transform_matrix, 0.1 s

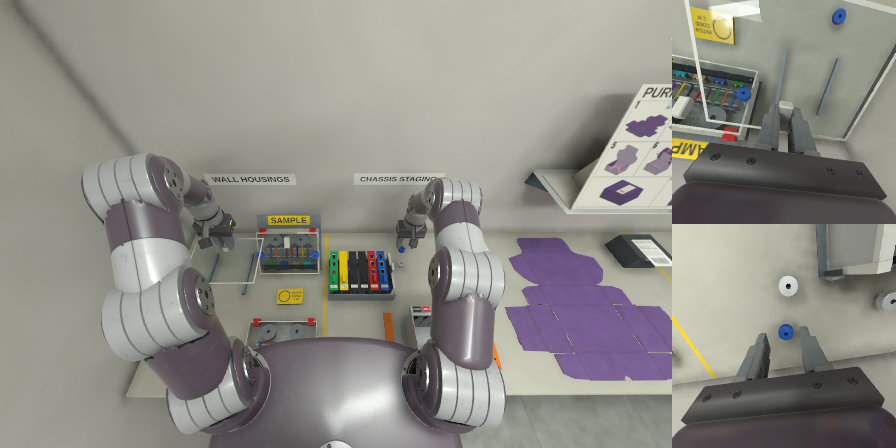R 538 -268 62, -1 -1 -100, 2 100 -1, 42. L 445 344 206, 0 0 -100, 0 100 0, 17. Base. Head 0 52. Camera 21 0 846, 62 0 -78, 0 -100 0
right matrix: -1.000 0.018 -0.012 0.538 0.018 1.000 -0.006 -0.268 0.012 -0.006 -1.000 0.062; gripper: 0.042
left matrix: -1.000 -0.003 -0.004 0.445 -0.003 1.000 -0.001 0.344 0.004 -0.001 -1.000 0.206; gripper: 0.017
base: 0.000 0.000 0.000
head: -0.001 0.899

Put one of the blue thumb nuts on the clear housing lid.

right matrix: -1.000 0.002 -0.004 0.543 0.002 1.000 -0.006 -0.274 0.004 -0.006 -1.000 0.052
left matrix: -1.000 -0.004 -0.005 0.444 -0.004 1.000 -0.002 0.344 0.005 -0.002 -1.000 0.207; gripper: 0.007
